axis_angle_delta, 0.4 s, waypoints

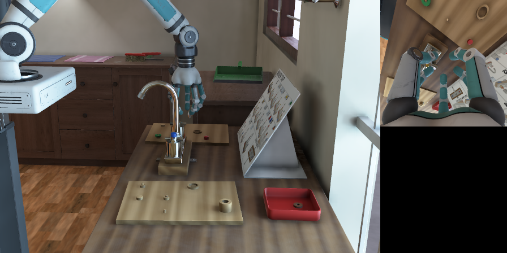R 540 251 949, 1 0 -100, 96 -29 0, 48, tips 0 -32 147, 30 -10 147, 19 26 147, -19 26 147, -31 -10 147. Base. Camera 678 -1242 1352, -8 95 -30, 100 8 0

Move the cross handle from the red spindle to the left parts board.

position: -2.5 -2.9 -2.7; rotation: -0.62 0.77 -0.15 0.4; gripper: 4.8; thumb: 0.0 0.0 0.0; index: 0.0 0.0 0.0; middle: 0.0 0.0 0.0; ring: 0.0 0.0 0.0; little: 0.0 0.0 0.0
base: 0.0 0.0 0.0
